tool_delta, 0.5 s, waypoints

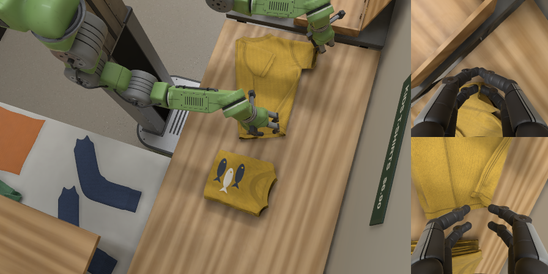R 17 1171 393, 37 93 0, 93 -37 1, 31, tips 19 -24 147, 18 23 147, -18 24 147, -18 -24 146. L 232 1192 712, 19 98 10, 44 1 -90, 0, tips 18 3 147, 18 -5 148, -18 -8 146, -18 8 145. Base. Camera 2052, -16 94 30, 99 17 0

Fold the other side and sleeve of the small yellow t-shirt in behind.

R500500500500500500499t500500500i500500500m500500500r500500500 L496498492500501500500t500470479i500545464m500540471r500461472 B500500500
